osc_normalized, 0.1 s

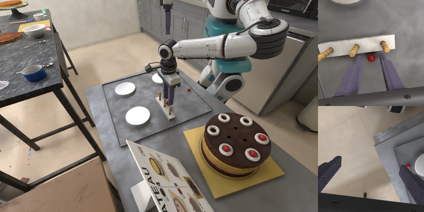R 372 -15 218, 0 0 -100, 0 100 0, 128. L 354 437 32, 0 0 -100, 50 -87 0, 38. Base. Camera 332 985 545, 9 -70 -71, -100 -8 -5

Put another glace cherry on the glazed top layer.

[0.000, 0.000, 0.000, 0.000, 0.000, 0.000, -1.00, 0.000, 0.002, -0.021, 0.000, 0.000, 0.000, 0.41, 0.000, 0.000, 0.000]
